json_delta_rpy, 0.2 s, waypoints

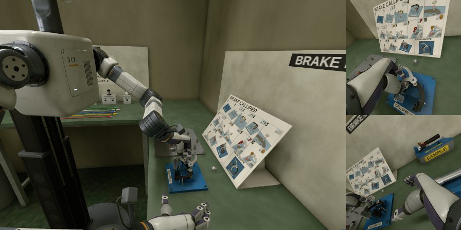R 538 -264 84, 18 91 -36, 98 -20 0, 96, tips 15 -12 123, 21 106 124, 4 106 125, -13 107 122, -28 104 102. L 548 -60 73, 28 -16 -95, -58 -81 -4, 0, tips 15 -36 124, 16 -57 125, 7 -45 63, -10 -43 56, -22 -42 51. Base. Camera 520 -575 474, -6 93 -37, 100 8 2

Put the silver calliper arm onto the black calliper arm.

{"right": {"index": {"index_x": 0.0, "index_y": -0.1, "index_z": 0.0}, "ring": {"ring_x": 0.0, "ring_y": -0.1, "ring_z": 0.0}}, "left": {"position": {"x": 0.0, "y": 0.0, "z": -5.0}, "thumb": {"thumb_x": 1.0, "thumb_y": -11.1, "thumb_z": -3.3}, "index": {"index_x": 1.8, "index_y": 11.1, "index_z": -4.0}, "middle": {"middle_x": 0.0, "middle_y": 0.6, "middle_z": 0.5}, "ring": {"ring_x": -0.2, "ring_y": 0.2, "ring_z": 0.0}, "little": {"little_x": 0.7, "little_y": 0.9, "little_z": 0.8}}}
